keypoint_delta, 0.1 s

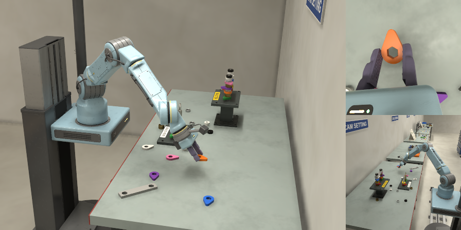R 101 704 1359, 55 82 -17, -29 -1 -96, 34. Base. Camera 783, 1 37 93, 100 -2 0

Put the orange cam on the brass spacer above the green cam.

R492478513492500531522500546 B500500500
